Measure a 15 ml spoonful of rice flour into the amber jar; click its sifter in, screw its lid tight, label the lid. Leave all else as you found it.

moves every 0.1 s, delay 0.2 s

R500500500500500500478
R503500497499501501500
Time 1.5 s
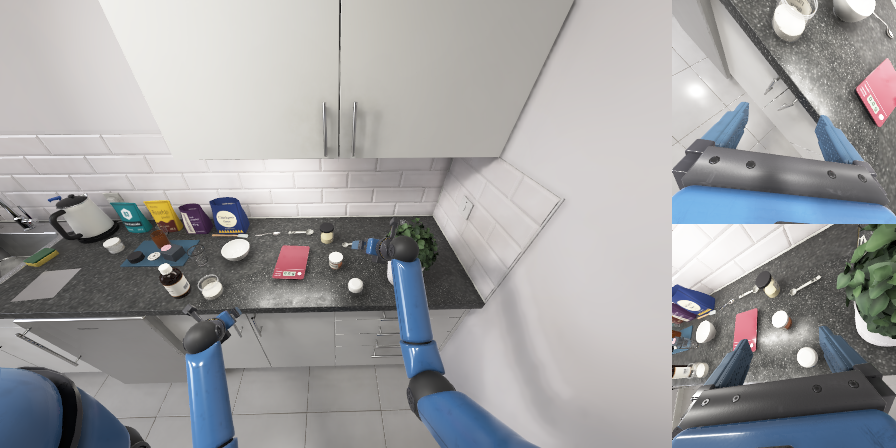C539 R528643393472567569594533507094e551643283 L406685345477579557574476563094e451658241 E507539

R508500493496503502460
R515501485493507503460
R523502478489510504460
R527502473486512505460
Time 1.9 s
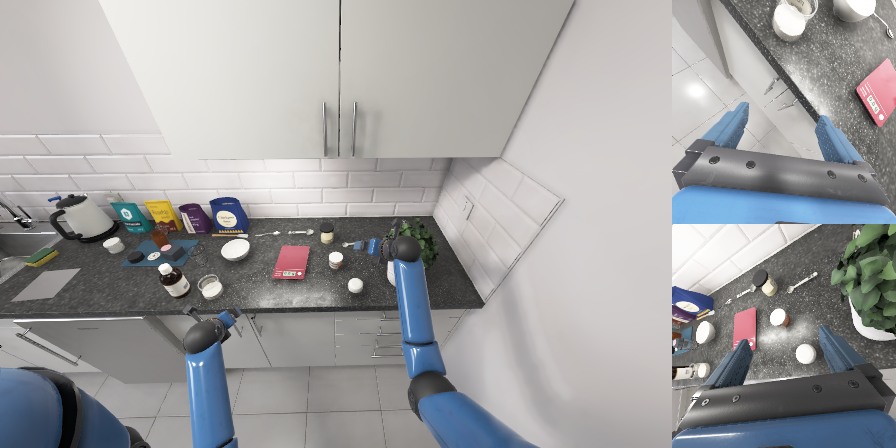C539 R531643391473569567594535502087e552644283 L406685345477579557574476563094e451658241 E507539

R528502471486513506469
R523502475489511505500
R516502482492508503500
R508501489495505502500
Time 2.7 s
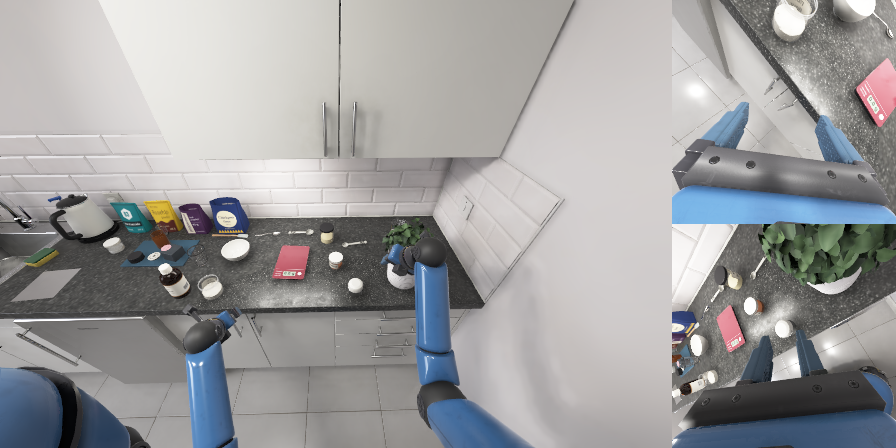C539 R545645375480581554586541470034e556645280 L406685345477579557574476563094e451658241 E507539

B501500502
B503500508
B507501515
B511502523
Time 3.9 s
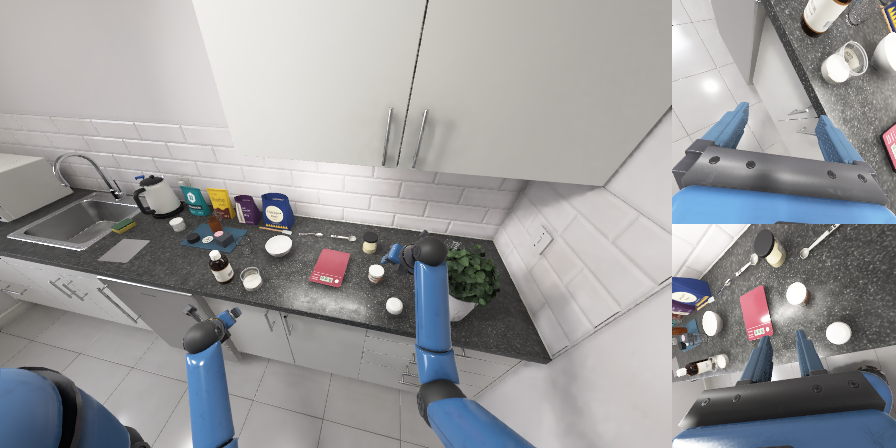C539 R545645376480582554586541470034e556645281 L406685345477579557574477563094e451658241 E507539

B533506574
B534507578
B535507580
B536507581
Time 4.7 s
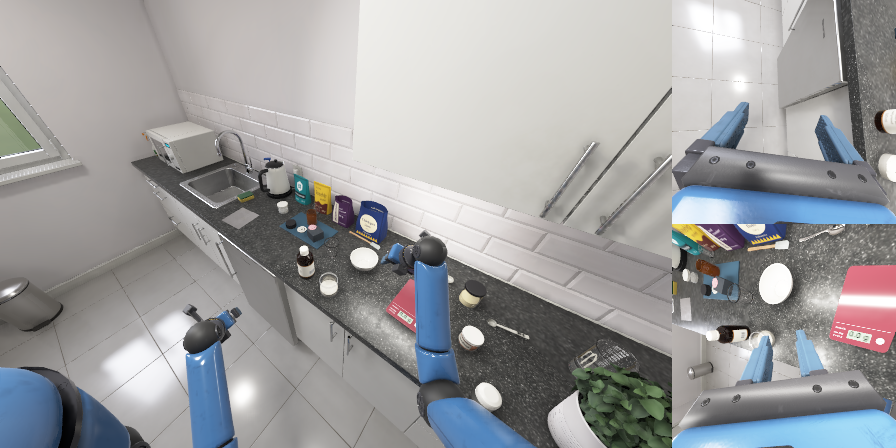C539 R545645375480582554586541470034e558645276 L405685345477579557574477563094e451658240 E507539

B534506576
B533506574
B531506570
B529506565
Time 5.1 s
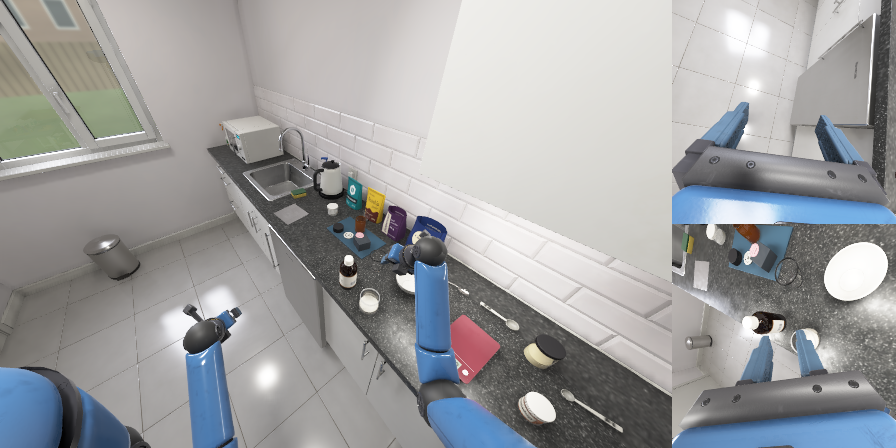C539 R545645375480582554586541470034e558645277 L406685345477579557574477563094e451658240 E507539

B526505561
B524504555
B522504549
B519503543
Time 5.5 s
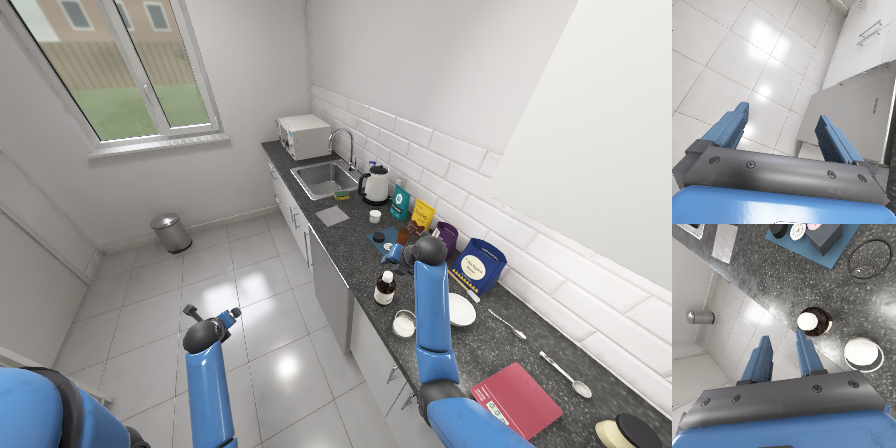C539 R545645375480582554586541470034e558645277 L406685345477579557574477563094e451658240 E507539

B516503536
B513502529
B510501521
B506500514
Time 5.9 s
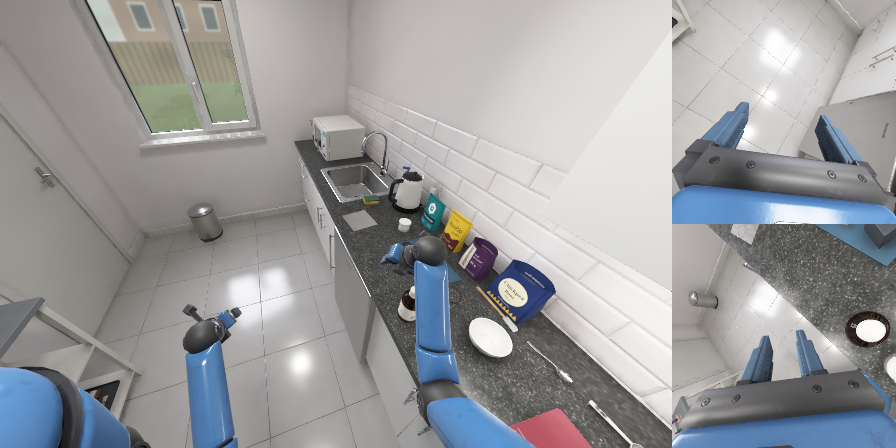C539 R545645375480582554586541470034e557645279 L406685345477579557574477563094e451658240 E507539

hold
hold
hold
hold
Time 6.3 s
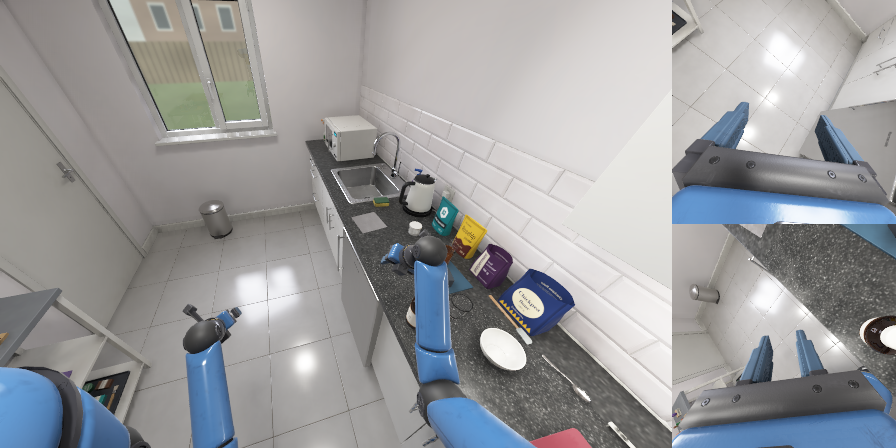C539 R545645375480582554586541470034e556645280 L406685345477579557574477563094e451658240 E507539

hold
hold
R500501501 L500501501
R500506500e500506500 L500506500e500506500
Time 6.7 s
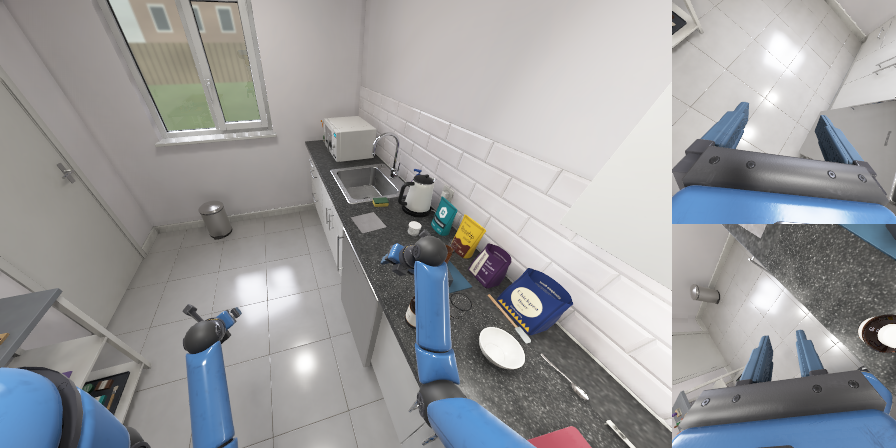C539 R545645376480582554586541470034e556645280 L406685345477579557574476563094e451658241 E507539

R500513499e500514500 L500513499e500514500
R500520499e500520500 L500519499e500519500
R500524500e500522498 L500524500e500520499
R500524500e500522498 L500525500e500520499
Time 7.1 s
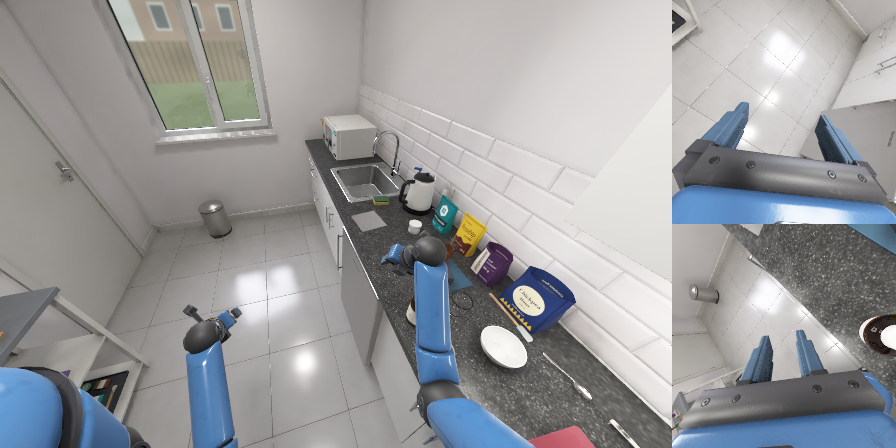C539 R545645376480582554586541470034e556644280 L406685345477579557574477563094e451656241 E507539

R500522500e500521499 L500522500e500520499
R500519500e500520500 L500519500e500520500
R500519500e500520501 L500518500e500520500
R500519500e500520500 L500519500e500520500
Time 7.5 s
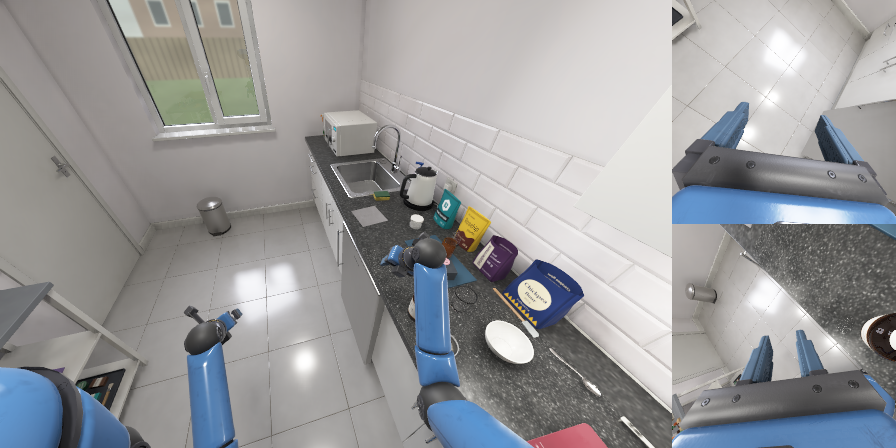C539 R545647375480582554586541470034e556645279 L406687345477579557574477563094e451656240 E507539

R500518500e500520501 L500519500e500520500
R500516500e500519502 L500517500e500520501
R500512500e500517503 L500512500e499519501
hold
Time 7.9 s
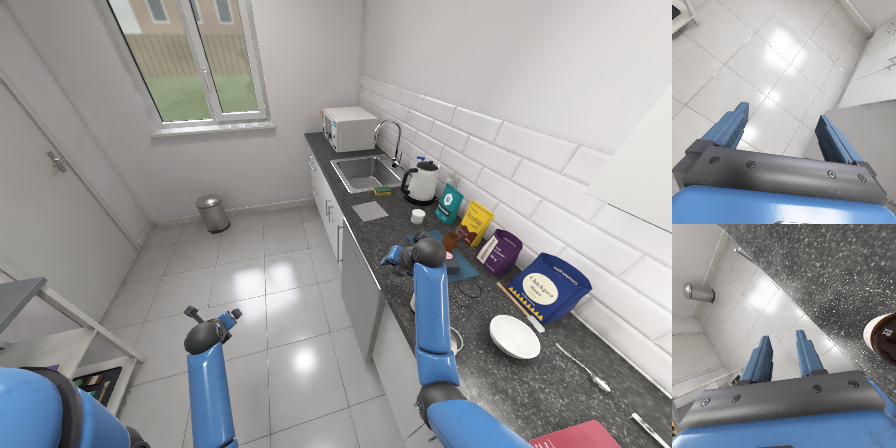C539 R545646376480582554586541470034e556644279 L406686345477579557574477563094e451656241 E507539

hold
hold
hold
hold
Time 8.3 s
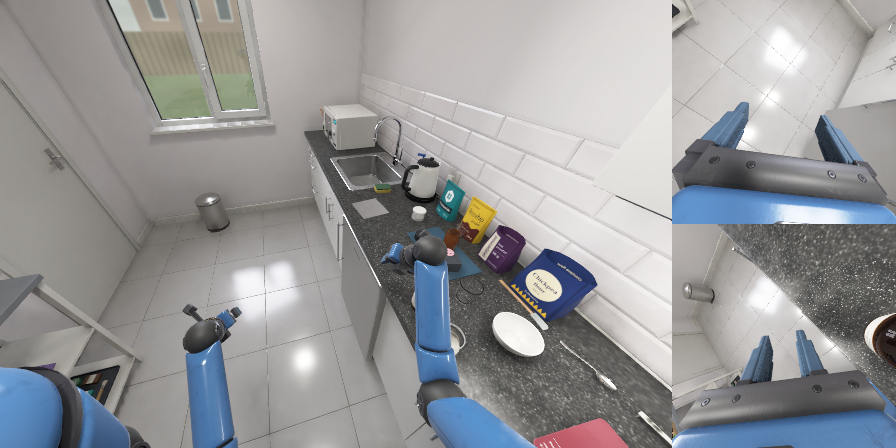C539 R545644376480582554586541470034e556645280 L406684345477579557574476563094e451658241 E507539

E498501
E481506
E452515
E420525
E398532
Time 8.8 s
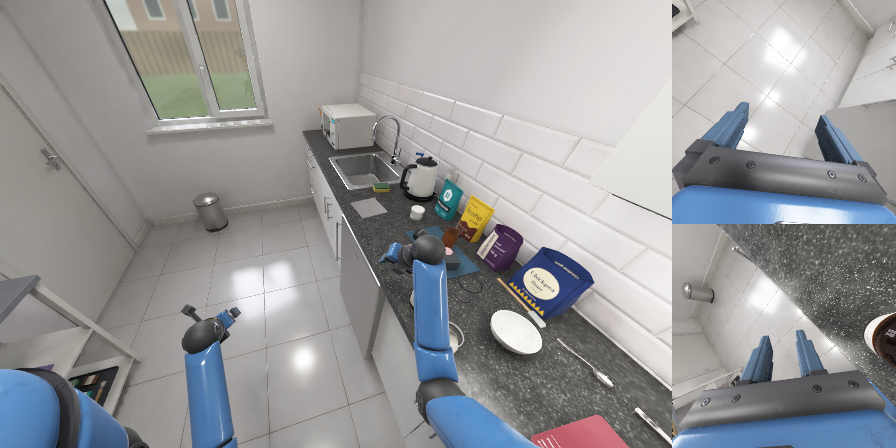C540 R542645376479582554587541472034e555645281 L403685343476579557573477564094e451657240 E505539

E394533
E409528
E441518
hold
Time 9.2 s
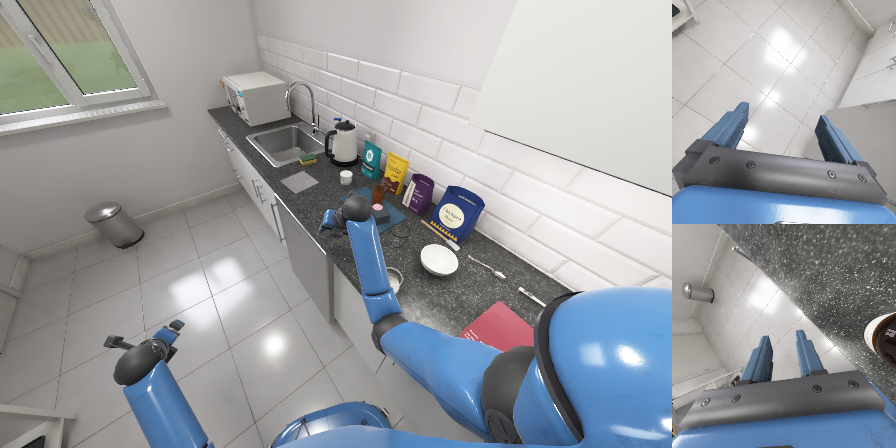C546 R483642383460582541591541507034e531642300 L367682300456579543544476587094e450655222 E483546

hold
hold
hold
hold
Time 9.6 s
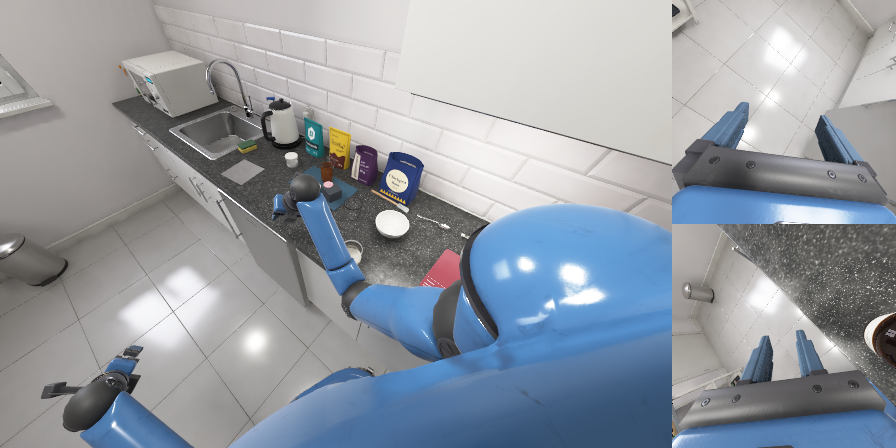C550 R453641377452582533588541525034e516641305 L355681272448579534525477594094e452654212 E472550

hold
R503499506500502500500 L505502502501498496500
R506497514501505500500 L511504505502495491500
R511495524501509499500 L519506509504490485500
R517493533502512498500 L528507512505486479500
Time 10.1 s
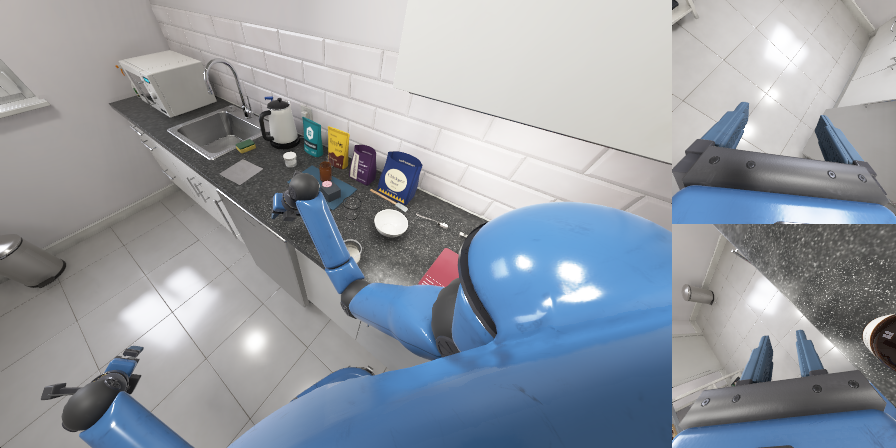C550 R453640379453582534588541523034e516641306 L357681272451581533522474594094e452654213 E471550

R524492541502515498500 L535507515505484475500
R530493545501518498500 L540506517505481473500
R537495544501520497500 L544505519503479472500
R541497540501520496500 L546503520501478472500
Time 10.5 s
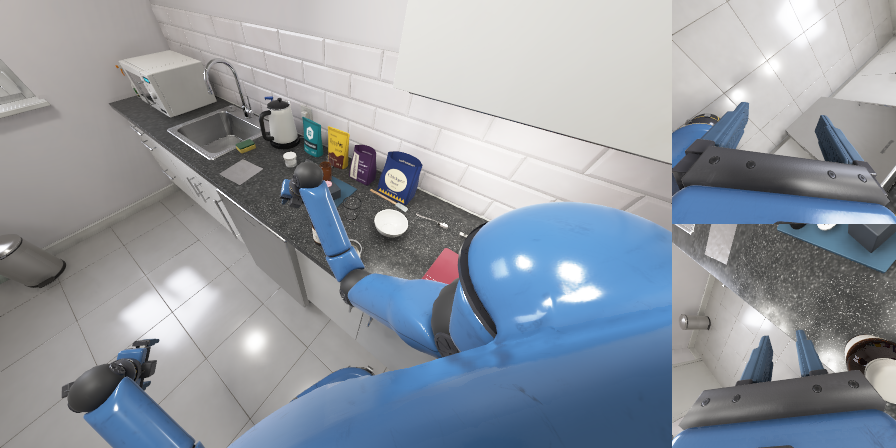C550 R462637394463582544592539506034e516638312 L370684278472591531490465593094e449654214 E471550

R545498535500520496500 L548500520500477473500
R549500531500521496500 L550499520499476474500
R551503526499521495500 L552498521497476474500
R553505521498521495500 L553497523495475475500
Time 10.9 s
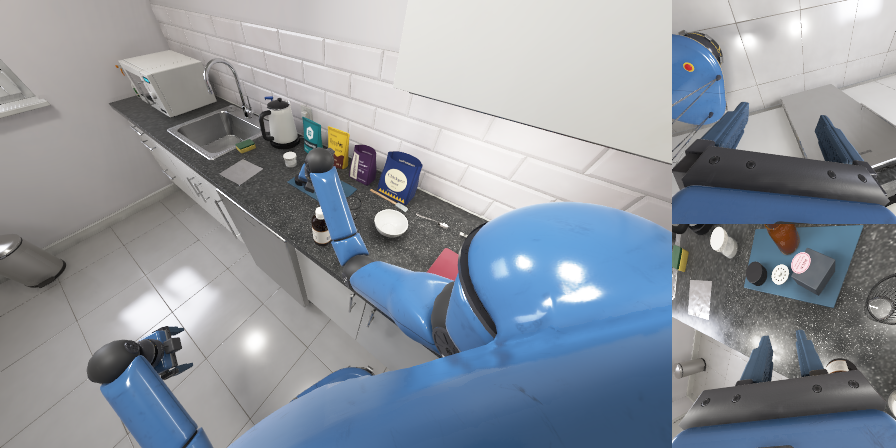C550 R480636411482583552591533477034e518633320 L390685287501596527447477582094e445654217 E471550

R555505517498522495500 L552496524494474476500
R556507513498522495500 L552495525493474476500
R556508508497521495500 L554495526492474477500
R557508504497521495500 L553494527491474478500
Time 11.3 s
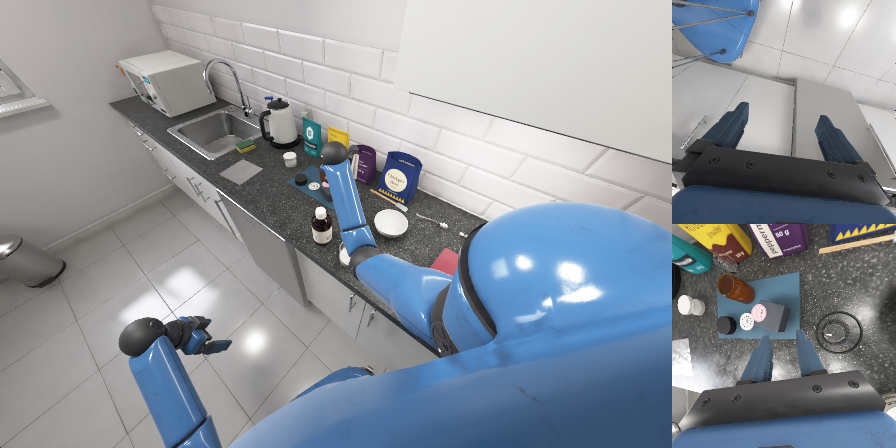C550 R504639421506585552581526448034e522630325 L413684297526593525417508555094e443654220 E471550

R557509501497522495500 L553494527490474477500
R557510498497522495500 L552493527490475477500
R556510494497522495500 L551492528489475477500
R555510491496522495500 L550490528488475477500
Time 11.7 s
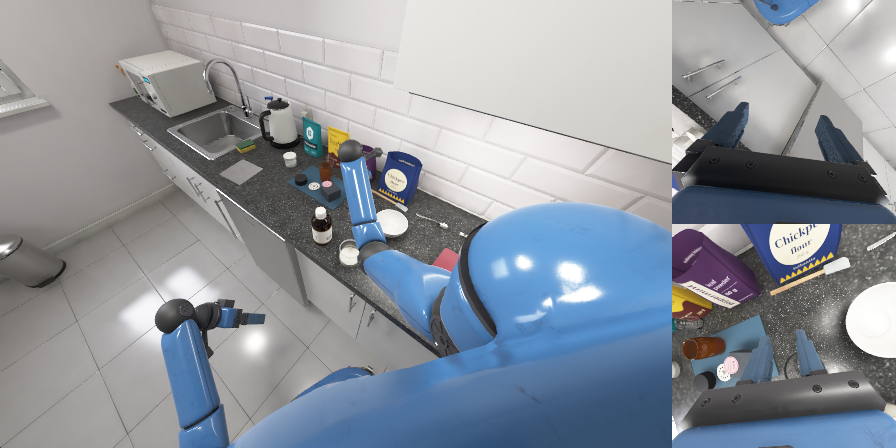C550 R530643422528586542561518423034e528629328 L437682308546585525411543516094e443653224 E471550

R555510488496521495500 L548489527487476477500
R555510486497521494500 L547488526486477477500
R554510484497522494500 L545487525485478476500
R553509482497522495500 L543486525484479476500
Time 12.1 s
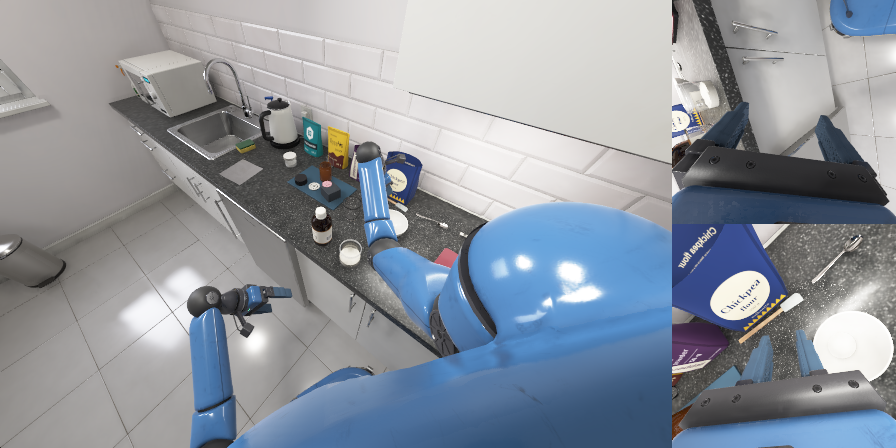C550 R555648418546586525533509406034e535628330 L458678320562572530432569474094e444653227 E471550

R552509480497522495500 L541485525483480476500
R552510478497522495500 L539484525482481476500
R551510477497521494500 L536484524481481476500
R550509475496521494500 L534484524481482476500
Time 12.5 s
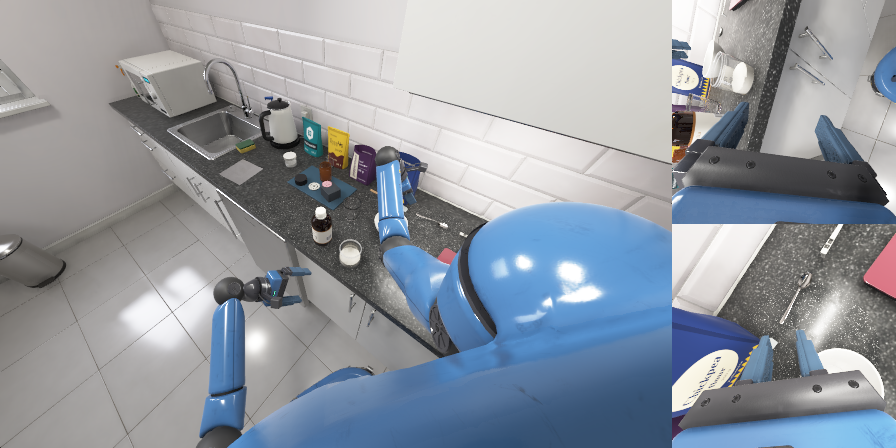C550 R578652410557582503500504400034e542627331 L477672331575556534472575439094e445652232 E471550

R549509474497520495500 L532482524480483476500
R548509474498520495500 L531482524479484476500
R548509474497520495500 L529482524479485476500
R546508474497518495500 L526483524479486476500
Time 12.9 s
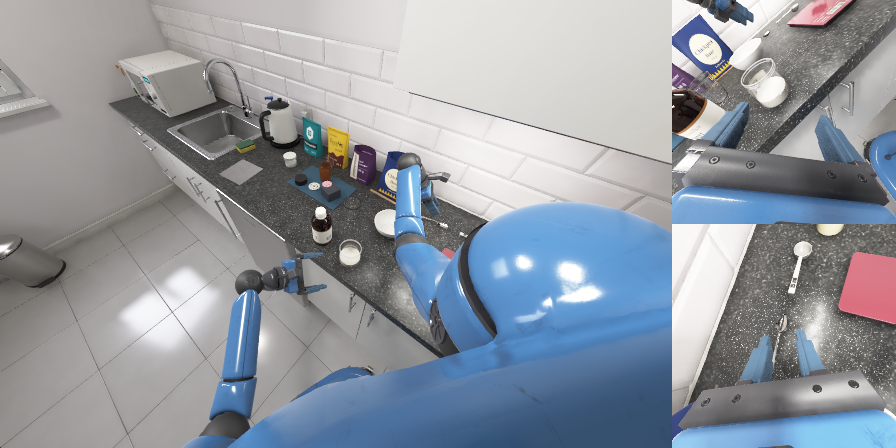C550 R598656400561577483472500404034e551625332 L490666340582541540510558419094e446651237 E471550

R541507476498516496500 L523484523480488477500
R534506480499513497500 L519486519482490480500
R525504486499509498500 L513490514487492486500
R515502491499506499500 L508494509492495491500
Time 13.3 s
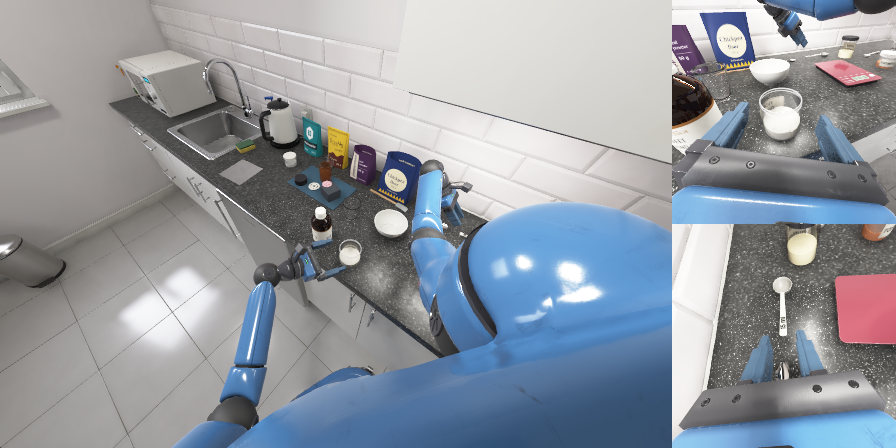C550 R618660389558572463446499416034e561621334 L502659350585525546542520411094e448649244 E471550

R506500496 L503496504
L500498501499499499500
hold
hold
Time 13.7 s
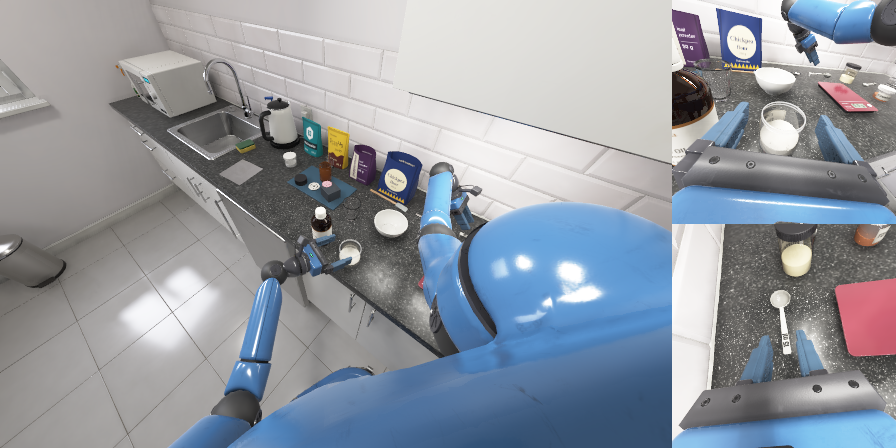C550 R626662384555571456438500421034e566618335 L506656355585519550551500414094e450648246 E471550

R500500499
hold
hold
R500499500
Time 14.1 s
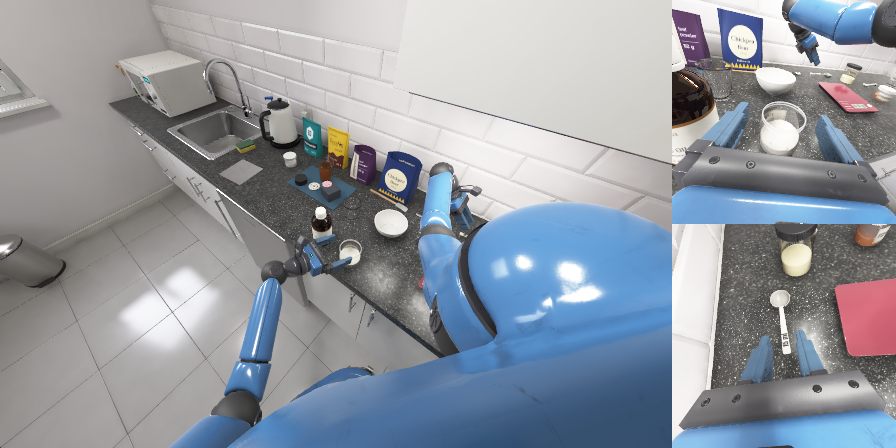C550 R626662384556571456438500421034e566618335 L506656355584519550551500414094e450648246 E471550

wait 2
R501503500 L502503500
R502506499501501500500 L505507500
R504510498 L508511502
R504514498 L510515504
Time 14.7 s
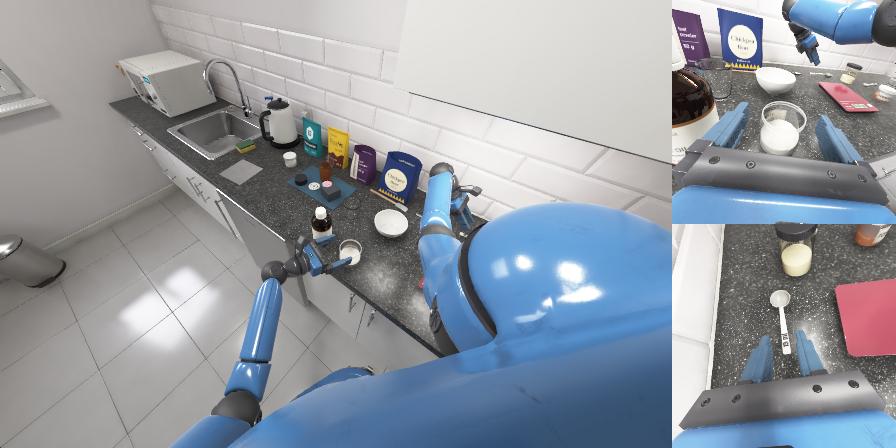C550 R626662384556571456438500421034e566618335 L506656355584519550551500414094e450648246 E471550

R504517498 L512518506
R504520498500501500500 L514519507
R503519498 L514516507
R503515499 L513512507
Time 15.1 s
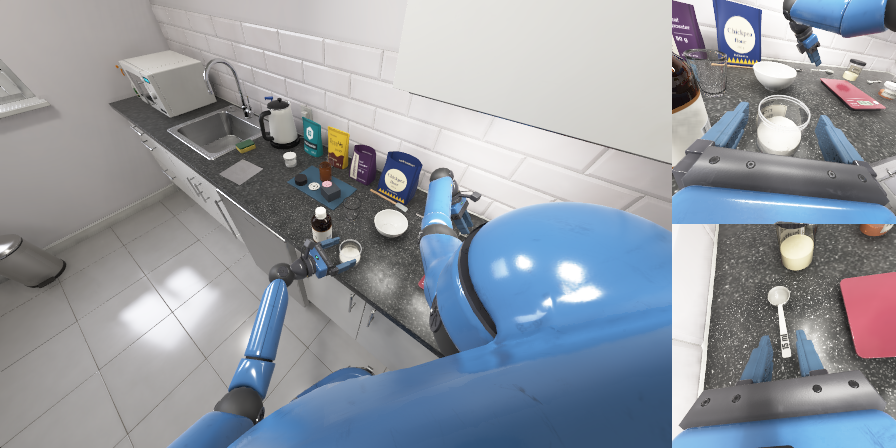C550 R628668384555571456438500422034e567618335 L511663357584519550551500414094e451648248 E471550

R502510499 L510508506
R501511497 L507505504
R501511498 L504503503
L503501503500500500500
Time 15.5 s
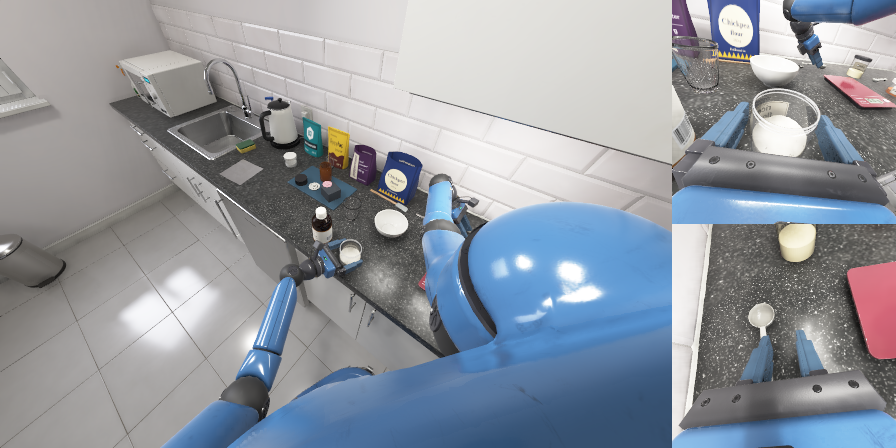C550 R629673384556571456437502423034e569615337 L517668360585519550551500414094e454646253 E471550

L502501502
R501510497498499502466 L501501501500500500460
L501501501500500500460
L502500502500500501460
